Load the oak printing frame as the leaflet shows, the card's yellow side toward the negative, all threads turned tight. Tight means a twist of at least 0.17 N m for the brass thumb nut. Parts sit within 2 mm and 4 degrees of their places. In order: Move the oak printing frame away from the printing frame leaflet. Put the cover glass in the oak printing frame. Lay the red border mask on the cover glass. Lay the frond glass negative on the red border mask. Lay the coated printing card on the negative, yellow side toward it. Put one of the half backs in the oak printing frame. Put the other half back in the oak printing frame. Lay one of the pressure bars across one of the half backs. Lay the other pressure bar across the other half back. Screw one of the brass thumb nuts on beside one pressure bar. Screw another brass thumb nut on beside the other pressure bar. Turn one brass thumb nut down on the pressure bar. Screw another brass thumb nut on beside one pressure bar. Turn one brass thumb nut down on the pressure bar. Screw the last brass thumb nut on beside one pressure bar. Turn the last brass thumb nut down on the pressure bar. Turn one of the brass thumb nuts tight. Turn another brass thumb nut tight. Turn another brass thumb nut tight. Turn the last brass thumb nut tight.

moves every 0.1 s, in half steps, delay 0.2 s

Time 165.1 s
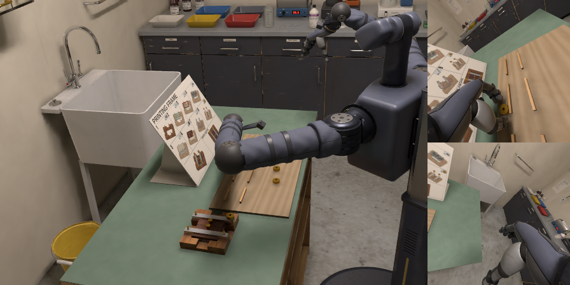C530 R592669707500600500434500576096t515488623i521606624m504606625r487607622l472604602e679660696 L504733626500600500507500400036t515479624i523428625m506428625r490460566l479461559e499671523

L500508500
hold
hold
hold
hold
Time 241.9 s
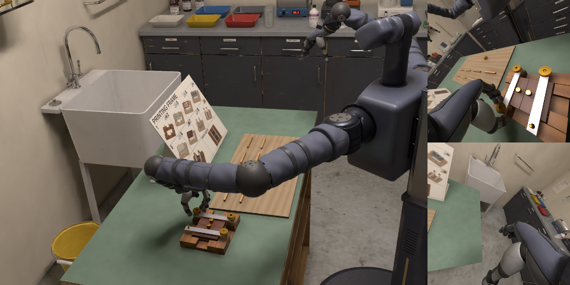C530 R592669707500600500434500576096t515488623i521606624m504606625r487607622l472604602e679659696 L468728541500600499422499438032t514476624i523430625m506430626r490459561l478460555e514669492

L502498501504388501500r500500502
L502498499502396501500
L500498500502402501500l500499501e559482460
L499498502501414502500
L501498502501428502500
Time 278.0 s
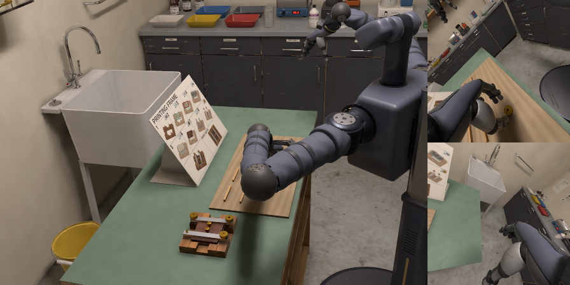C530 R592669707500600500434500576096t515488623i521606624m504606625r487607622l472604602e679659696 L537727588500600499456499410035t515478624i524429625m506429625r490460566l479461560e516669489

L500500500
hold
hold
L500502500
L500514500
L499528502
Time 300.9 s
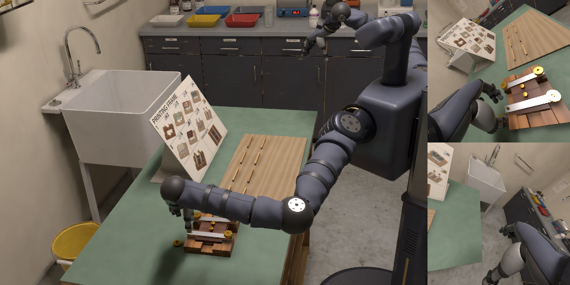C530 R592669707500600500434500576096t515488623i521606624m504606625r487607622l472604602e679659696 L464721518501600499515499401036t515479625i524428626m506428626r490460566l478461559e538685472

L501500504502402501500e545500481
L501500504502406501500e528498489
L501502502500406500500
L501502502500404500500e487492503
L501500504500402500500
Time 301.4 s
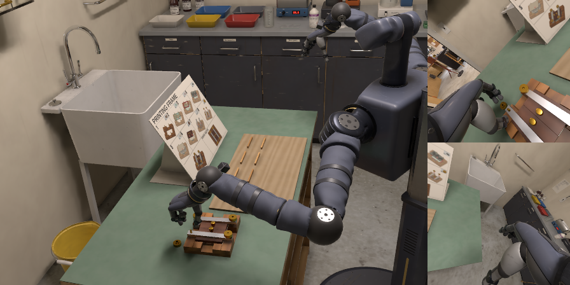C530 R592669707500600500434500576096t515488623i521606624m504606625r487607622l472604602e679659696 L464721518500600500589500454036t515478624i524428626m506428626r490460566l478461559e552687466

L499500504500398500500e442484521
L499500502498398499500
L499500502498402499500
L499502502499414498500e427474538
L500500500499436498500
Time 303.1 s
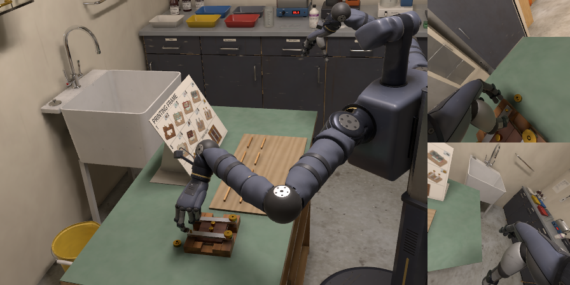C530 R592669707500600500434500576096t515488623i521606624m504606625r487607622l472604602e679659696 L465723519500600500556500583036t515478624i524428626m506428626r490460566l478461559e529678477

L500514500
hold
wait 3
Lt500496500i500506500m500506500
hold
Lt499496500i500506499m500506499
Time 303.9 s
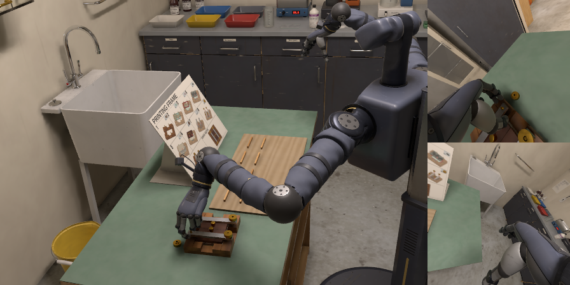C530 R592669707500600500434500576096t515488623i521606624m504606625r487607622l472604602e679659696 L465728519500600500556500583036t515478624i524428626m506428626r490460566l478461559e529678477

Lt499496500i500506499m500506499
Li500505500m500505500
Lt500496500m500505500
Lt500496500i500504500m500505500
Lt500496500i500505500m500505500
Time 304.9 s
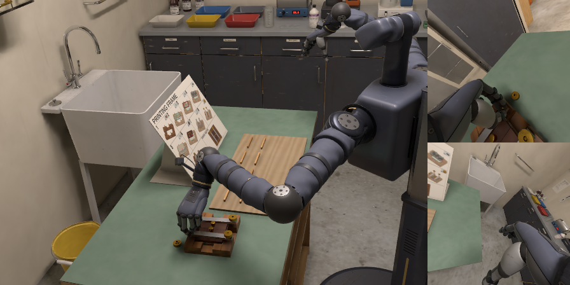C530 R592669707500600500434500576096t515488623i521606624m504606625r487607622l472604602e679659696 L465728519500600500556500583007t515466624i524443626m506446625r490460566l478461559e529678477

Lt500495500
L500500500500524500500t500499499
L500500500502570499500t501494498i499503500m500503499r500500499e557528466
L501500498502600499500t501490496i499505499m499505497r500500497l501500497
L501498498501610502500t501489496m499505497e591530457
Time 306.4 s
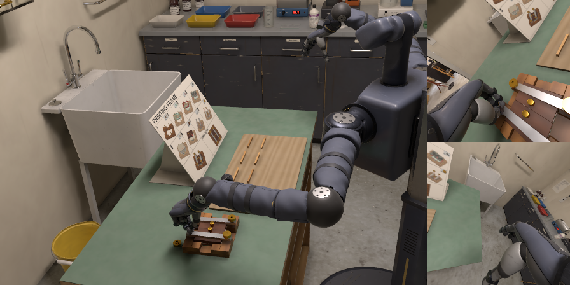C530 R593669707500600500434500576096t515488623i521606624m504606625r487607622l472604602e679659696 L465728519500600499567500426000t516454622i523446624m505457622r490460558l479460552e550673465

L499504504501612498500m500497502r500499502
L499502504501614498500r500500502
L500502506499614498500l501500501
L500502506499614498500
L501502504499614498500
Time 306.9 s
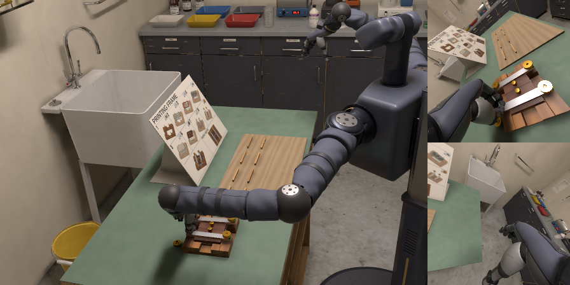C530 R592669707500600500434500576096t515488623i521606624m504606625r487607622l472604602e679659696 L465728518499600500479500402000t516456622i523446625m505458621r490458560l478460554e531674475

L501502504499612498500
L503502505497612497500
L503502503497614497500
L503502503497586497500t499497499i500503499m501494503
L503502503497540497500t500496499r500500499
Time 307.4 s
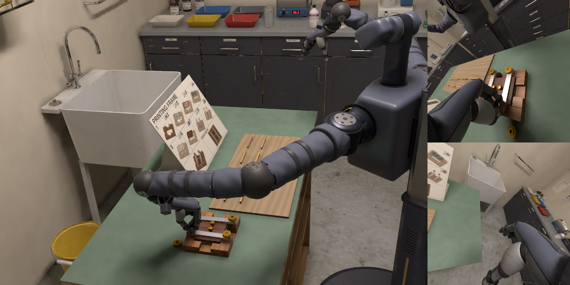C530 R592669707500600500435500576096t515488623i521606624m504606625r487607622l472604602e679659696 L464728519498600501405499469000t516456622i523446625m505459620r490459560l479460554e513668493

Lt500495499i499504499m501495503l500500499
Lt499494498m500496502r500499498
Lt499493497i499505498l500499498
Re501500498 L504496501t499492497i499506498m500497502r500499498e499490502
Re501500498 L504486501t500491497e499482502
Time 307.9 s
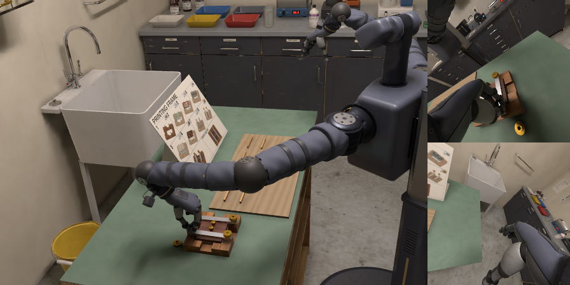C530 R592669707500600500435500576096t515488623i521606624m504606625r487607622l472604602e679659696 L464728519499600501400499507000t517455623i523445625m505459620r490458559l479460554e510668497

Re501500498 L504478501i499506498r500499498l500499499e499478502
L502478501t500493497e501482504
L500482500t500492496i498507497l500500499e501484504
L498490499e499490504
L498494499e499496502
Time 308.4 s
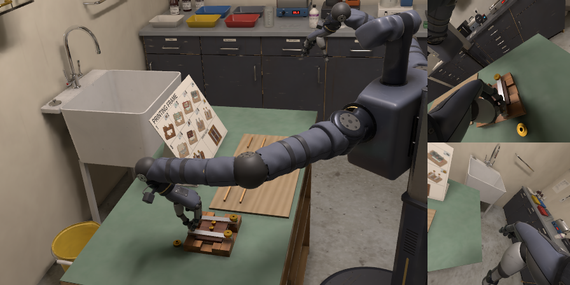C530 R592669707500600500434500576096t515488623i521606624m504606625r487607622l472604602e679659696 L465724519500600500400500507000t517453622i524445625m505457621r490457557l478458552e511664497

Le502496501
hold
Lt499500500i500504499m501496502r499499498l500499498
Lt498504501i500501500m501494503r499500500l501500500
L500498500500496500500t498504501r500501501l500501501
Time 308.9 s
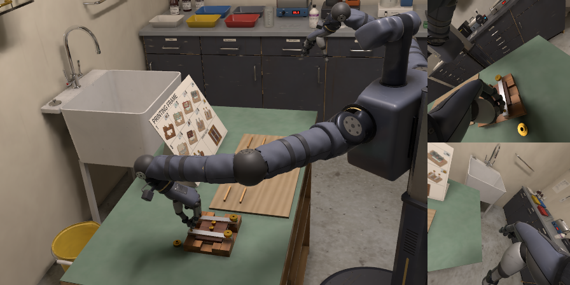C530 R592669707500600500434500576096t515488623i521606624m504606625r487607622l472604602e679660696 L465723519500600500400500507000t517453622i523445625m505457621r490457556l478458551e510662497

L500494500500484500500t498508501i500497500m500489503r500502504l501502502
L502490501500466500500t498517502i501489501m501482504l501502505
L502492501500438500500t498523502i502484501m500479503r500503505l501502507
L502496501500414500500t499517501i500487500m500482501r500501506
Re501500498 L500500500502402501500e539546451
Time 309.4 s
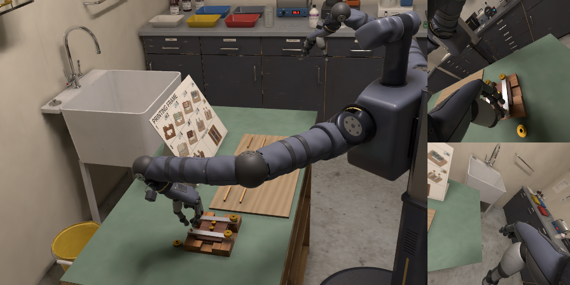C530 R592669707500600500434500576096t515488623i521606624m504606625r487607622l472604602e679660696 L465721519500600500401500488011t516466624i524438626m506442625r490459559l479461554e511663496

L500500500502396501500i499498499r500499503l500500502e550550441
L501500498500392500500r500500502
L502498499500392500500
L501498502500392500500
L501500502500392500500
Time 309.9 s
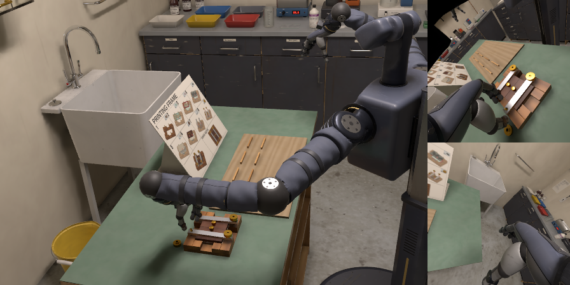C530 R592669707500600500434500576096t515488623i521606624m504606625r487607622l472604602e679660696 L465721519500600500452500412036t515479624i524428625m506428625r490460565l478461560e522675483

L499500502500392500500e582548459
Re502494499 L499500502501392502500
L501500502501396502500
L501500502500400500500
L501500502500404500500e538496484
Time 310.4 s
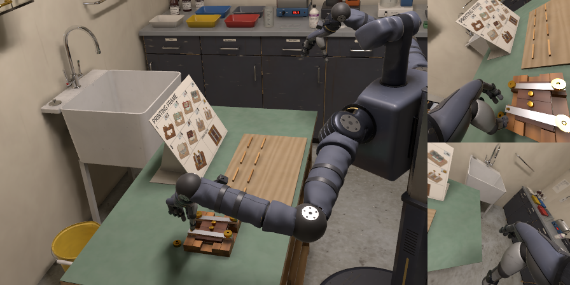C530 R592669707500600500434500576096t515488623i521606624m504606625r487607622l472604602e679660696 L464721520500600500549500413036t515479624i524428625m506428625r490460566l478461560e543688470

L501500502500406500500
L501500504500404500500e501496498
L499500504500402500500
L499500504500400500500e454488516
L499502502500396500500
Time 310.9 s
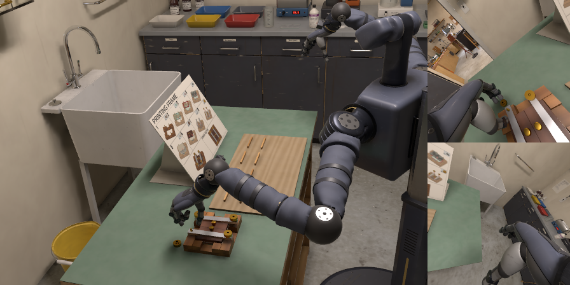C530 R592669707500600500434500576096t515488623i521606624m504606625r487607622l472604602e679659696 L465721520500600500599500484036t515479624i524428625m506428625r490460566l478461560e551687466

L498500501498394499500
L500500500498400499500e415468545
L500500500498414499500
L500500500499436498500
L502502501499458498500
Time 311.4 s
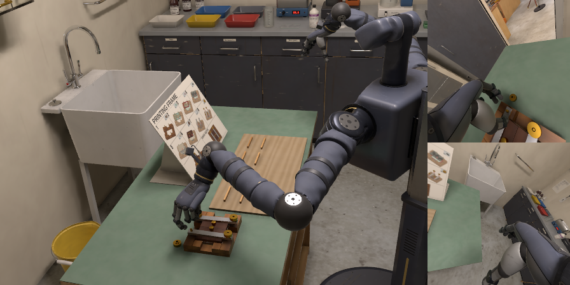C530 R592669707500600500434500576096t515488623i521606624m504606625r487607622l472604602e679659696 L465721521499600501572500570036t515479624i524428625m506428625r490460566l478461560e535681473

L502504501499478498500
L501504498499490498500
L501502498
hold
hold
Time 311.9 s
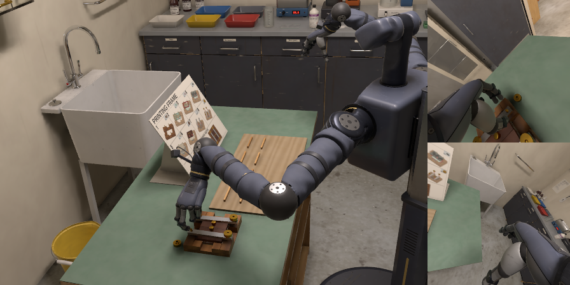C530 R592669707500600500434500576096t515488623i521606624m504606625r487607622l472604602e679659696 L465721521500600500549500587036t515479624i524428625m506428625r490460566l478461560e527677479

L500500500
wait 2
L500514500
L502528501
L502530501
L500524500
L500512500
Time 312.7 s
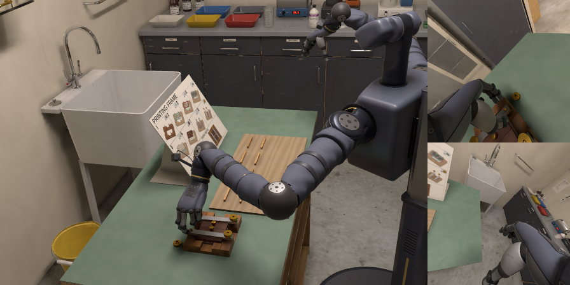C530 R592669707500600500434500576096t515488623i521606624m504606625r487607622l472604602e679659696 L465725521500600500549500587036t515479624i524428625m506428625r490460566l478461560e527676479

hold
hold
L500500500
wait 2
Lt500495500i500505500m500505500
hold
Lt500495500i500505500m500505500
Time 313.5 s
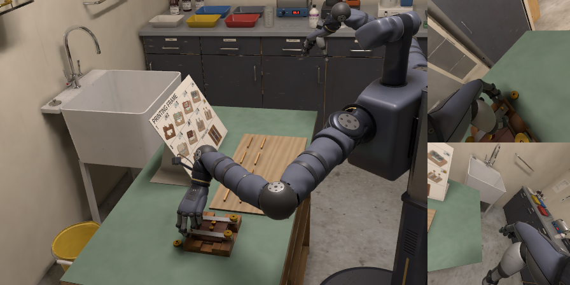C530 R592669707500600500434500576096t515488623i521606624m504606625r487607622l472604602e679659696 L465728521500600500550500587036t515479624i524428625m506428625r490460566l478461560e527676479

Lt500496500i500505500m500505500
Lt500496500i500505500m500505500
Lt500496500i500505500m500505500
Lt500496500i500505500m500505500
Lt500496500i500505500m500505500
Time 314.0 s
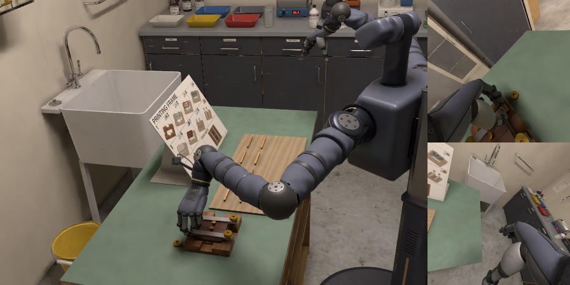C530 R592669707500600500434500576096t515488623i521606624m504606625r487607622l472604602e679659696 L465728521500600500550500587020t515472624i524436625m506436626r490460566l478461560e527676479

Lt500496500i500505500m500506500
Lt500496500i500505500m500506500
Lt500496500i500505500m500501500
Lt499496500i499505500m500500499
Lt499496500i499504500
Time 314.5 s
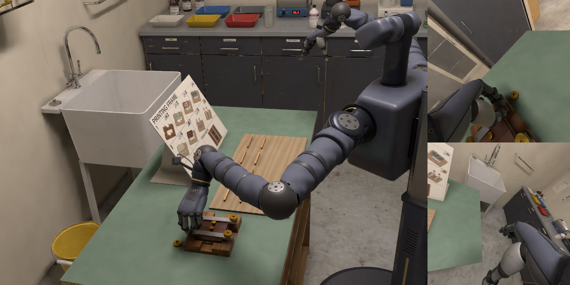C530 R592669707500600500434500576096t515488623i521606624m504606625r487607622l472604602e679659696 L465728521500600500550500587007t516465624i524444626m506443626r490460566l478461560e527676479

Lt500495500
L500500500500526500500t500499500m500501500
L500500500502572501500t501494498i499503499m500503499r500500499l501499499
L501500498502602501500t501491496i499505498m500505498r500500497l501500497e585536449
L503498497500612500500t501488495i499506497m500506497l501500497
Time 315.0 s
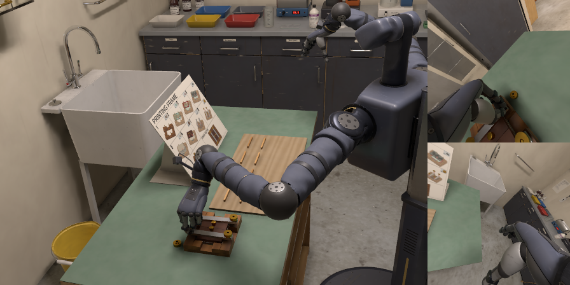C530 R592669707500600500434500576096t515488623i521606624m504606625r487607622l472604602e679659696 L465728521500600500556500583000t515461625i523449626m506444625r490460566l478461560e528677478

L501498498500614500500t501487495i499506497m500505497r500500497l501500497
L498500499501612502500t501488495r500500497l501499497e570482466
L498498499503604503500m500504498e544446475
L498496499503588503500t501489496r500499497l500500498e519422485
L498496501501578502500l500500498
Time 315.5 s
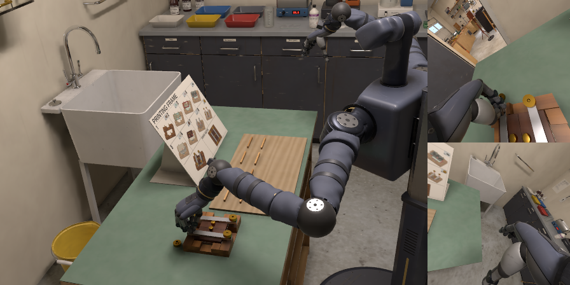C530 R592669707500600500434500576096t515488623i521606624m504606625r487607622l472604602e679659696 L465728521501600499600499497000t516457623i523452624m506449623r490460561l479461555e549680466

L498498501502574501500r500499497l500500498
L496500501502576501500l500499498
L498502501502578501500i498505498r500499498
L499502502500586500500l500499499
L501502502500598500500r500499499l500499499
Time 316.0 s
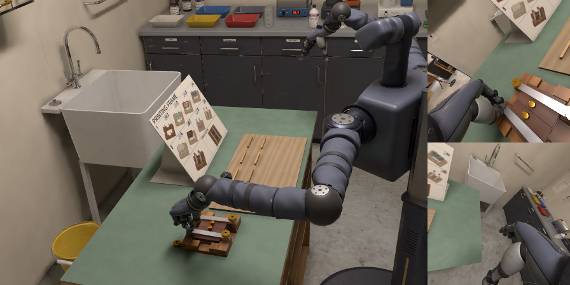C530 R592669707500600500434500576096t515488623i521606624m504606625r487607622l472604602e679660696 L465728520500600500571499429000t515454622i524451624m506450622r490459557l479460552e549671465

L501502502500608500500r499499499
L501502502499612498500
L503502503499614498500t502496499i499505499m500499502
L504502501498616499500t501500500i499503499m500497502r500500501l501500501
L504504501498616499500t501498500m500497502r500500502l501501502
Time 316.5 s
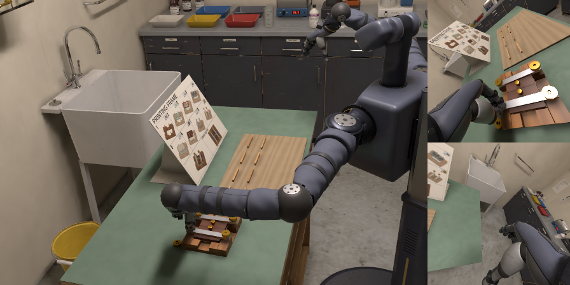C530 R592669707500600500434500576096t515488623i521606624m504606625r487607622l472604602e679660696 L464728520499600500487500401000t514454622i524451625m506452622r490457556l478459551e532673474

L504504501496616499500t501495498i498504498m500498501
L504504499496616499500t501493498m500498502r500500501e444484567
L503504497496616499500t501491497i499504498m500498502
L503502497496598499500t501490497m500499502
L503502497494554498500t502489496i498505498m500499501r500500499l500499499
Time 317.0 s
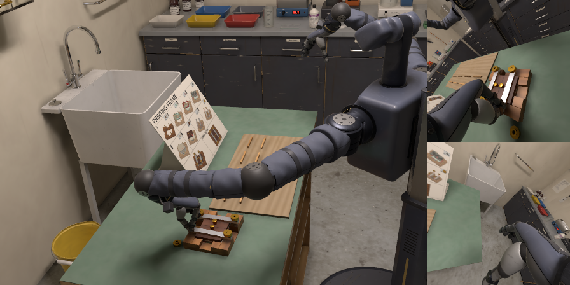C530 R592669707500600500434500576096t515488623i521606624m504606625r487607622l472604602e679659696 L464727521499600502407499464000t515456623i523452625m505454621r490458558l479459553e513669493

Lt502487495m501500500
L504504495t501494497i499502499m500497501r500499498l500499498
Lt500500499i501499500m500495503
L502504494498500499500t499500499i501499500m500494503r500500501l501500501
L500500500500500500500i501498500r500501502l501501503
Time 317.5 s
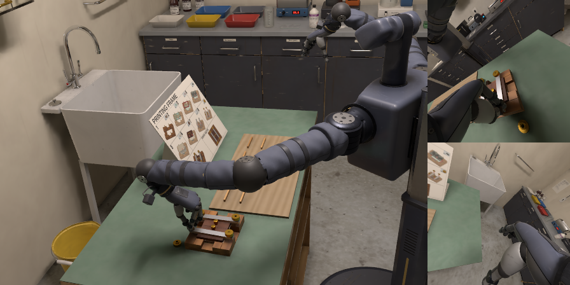C530 R592669707500600500435500576096t515488623i521606624m504606625r487607622l472604602e679659696 L464727521500600501400500508000t515456623i523452625m506454622r490457557l478458551e510668497

Lt500499499m500494503r500501503
Lm499494503r500501502l500501502
hold
L500500500500500500500i501497501r500500501
Lt500500499
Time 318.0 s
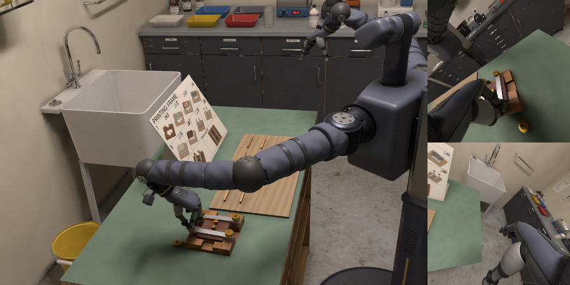C530 R592669707500600500434500576096t515488623i521606624m504606625r487607622l472604602e679659696 L464727521500600502400500508000t515457622i524452625m505453622r490458560l478460554e510668498

Lm500495503
hold
Lt500500501m499496502
L502500499t500503501i502493502m499494503r500501501l501500501
Lt499510502i502489502m500488503r500500502l500500502
Lt499515501i501485500m500483502r500499503
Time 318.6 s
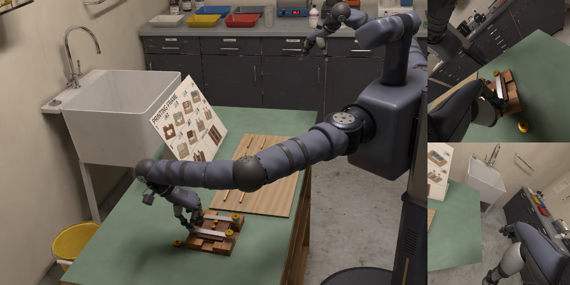C530 R592669707500600500434500576096t515488623i521606624m504606625r487607622l472604602e679659696 L464727522500600502400500508000t515458622i525450626m504450623r490458560l478460554e510668498

Lt500512501i499493499m501483503r500499503l500500502
Li500490499m502491500r500500502
Li499495499m501498500l500500502
Li499498499m501501499r500501501
L500500500500498500500m500502500
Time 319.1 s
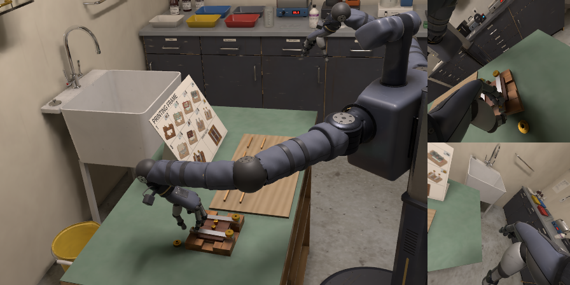C530 R592669707500600500434500576096t515488623i521606624m504606625r487607622l472604602e679659696 L464727521500600502400500508025t514473624i525434626m505432626r490458564l478460557e510668497

L501498498496484499500t500499500r500501501l501501501
L501496496496466499500m500501500r500501501
L501488496498442499500i499500500
L501482496498420501500
L497482497499408502500
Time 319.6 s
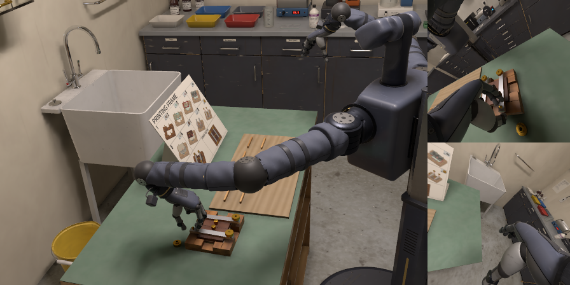C530 R592669707500600500434500576096t515488623i521606624m504606625r487607622l472604602e679659696 L464727521500600500400500490024t515473624i524434625m506434625r490460566l479461559e510668497

L494484498500402500500
Re499500502 L490486497500400500500e549514445
L489486495501400502500e559524440
L488488497501400502500
L489488495499400502500
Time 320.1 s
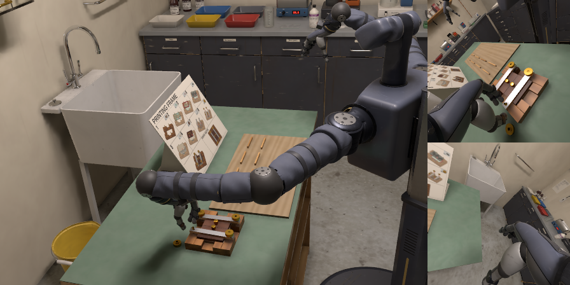C530 R592669707500600500434500576096t515488623i521606624m504606625r487607622l472604602e679659696 L463722520501600498444499417023t515472624i523434625m506434625r490460566l479461559e519669486

L489488495499400502500
L489488495501400502500
L488486497501402502500
L488486497499402504500e554494470
L490488497499406504500e541488478
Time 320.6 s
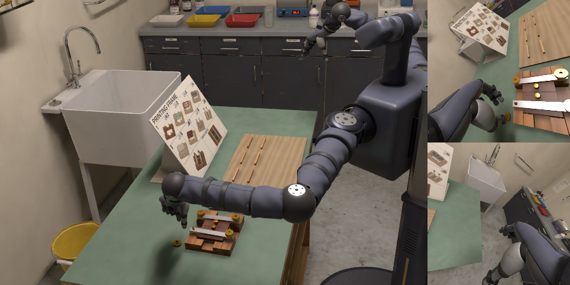C530 R592669707500600500434500576096t515488623i521606624m504606625r487607622l472604602e679659696 L460719519501600499534498406023t515472624i523434625m506434625r490460566l479461559e537674471

L490490497499412502500e529480485
L492492498501428502500
L494494500501446502500
L496496501500468500500
L498498499500486500500
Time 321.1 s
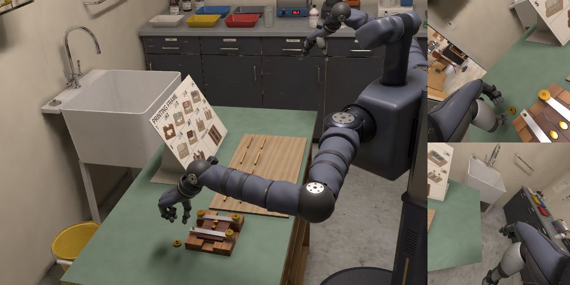C530 R592669707500600500434500576096t515488623i521606624m504606625r487607622l472604602e679659696 L457716518500600499590499457023t515472624i523434625m506434625r490460566l479461559e546670466

hold
hold
hold
Lt500502501i500497501m500502499
Lt500511503i499486503m499512490
Lt500526502i497472502m499519474
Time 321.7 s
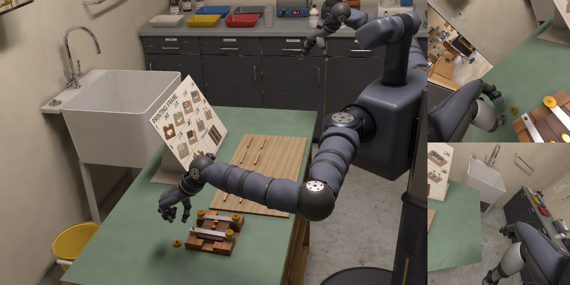C530 R592669707500600500434500576096t515488623i521606624m504606625r487607622l472604602e679659696 L457716518500600499594500466023t515472624i523434625m506434625r490460566l479461559e546668466

Lt501532499i494468498m500517462
Lt501527496i495476495m501507465
Li498488497m501502478
Li497496498
Lm500501496
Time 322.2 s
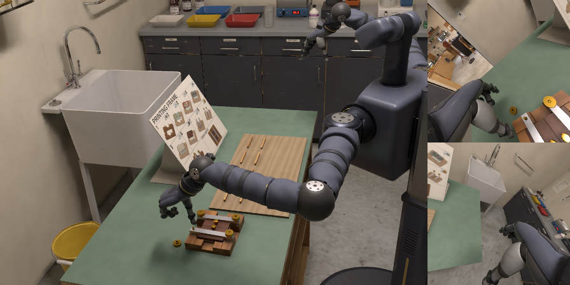C530 R592669707500600500434500576096t515488623i521606624m504606625r487607622l472604602e679659696 L457716518500600499594500466064t515506625i518399625m505455585r490460566l479461559e546668466

hold
hold
hold
L499504502490488499500t500488501i500506500
L497508503480472498500t500482501i500511500
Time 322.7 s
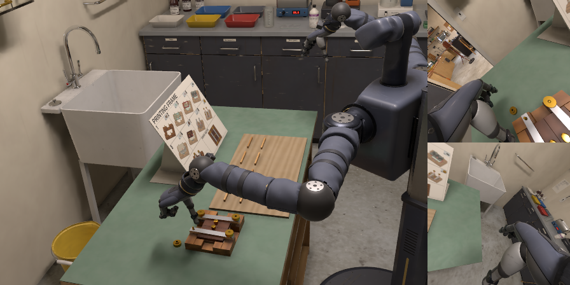C530 R592669707500600500434500576096t515488623i521606624m504606625r487607622l472604602e679659696 L456716518500600499594500466070t515512623i515399625m506456574r490460566l479461559e546668466

L494512507471462498500t500484501i500511500
L492512506469458500500t500486500i500511499
L490512506467456499500t500487500i500512500
L491512504467456499500t500488500i500513500
L491514504467456499500t500490500i500512500
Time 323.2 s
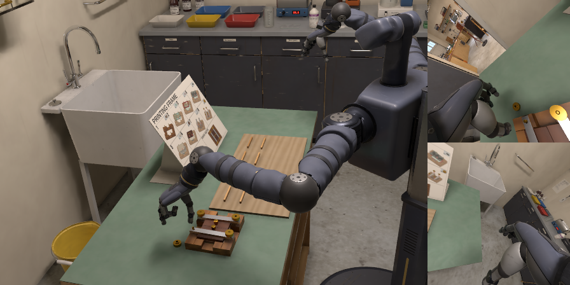C530 R592669707500600500434500576096t515488623i521606624m504606625r487607622l472604602e679659696 L455718518504598479600495496040t515490624i515415625m506456574r490460566l479461559e538665470

L491518504467456499500t500493499m500500499
L489522503466458497500t500501500i500502500m500501500
L491528502463458492500t500501500i500501500
L493538502463462485500t500488498i501514497m500500499r500500499l500500499
L493544504464466481500t500498500i500501500m500499500r500500501l500500501
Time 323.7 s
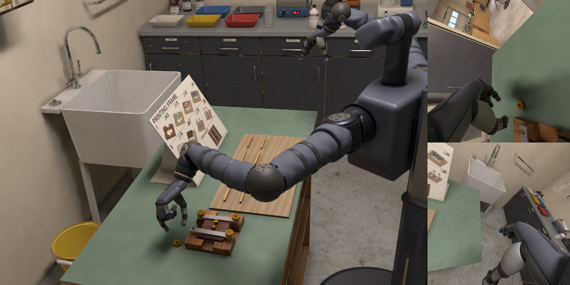C530 R592669707500600500434500576096t515488623i521606624m504606625r487607622l472604602e679659696 L453723518520587455593498537023t515480624i515427625m506457574r490460566l479461559e520667485

L493540504468470481500t500493499i500507499m500499500r500500499l500500499
L497532503475478485500t500505501i499494501m500500501r500500501l500500501
L500522500484486491500
L500512500491492495500e489502526
hold
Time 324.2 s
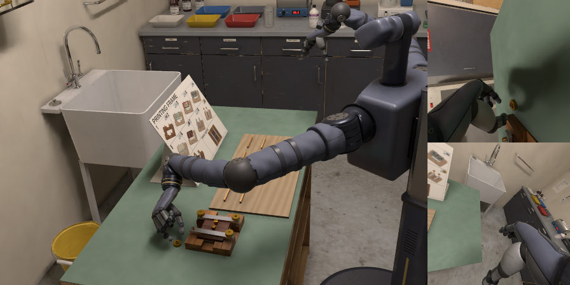C530 R592669707500600500434500576096t515488623i521606624m504606625r487607622l472604602e679659696 L453732518545567441579500561016t515475624i515432625m506456574r490460566l479461559e505674506

hold
hold
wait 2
L501508498
L500518500498502501500
L500522500
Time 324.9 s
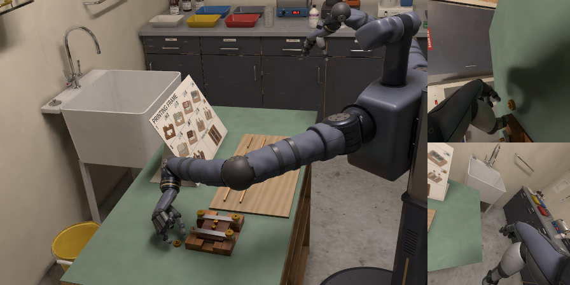C530 R592669707500600500434500576096t515488623i521606624m504606625r487607622l472604602e679659696 L453733518548565441578500563020t515478624i515429625m506457574r490460566l478461560e504674510

L500522500
L500518500500502500500
L502514501499502502500
L502508501
hold
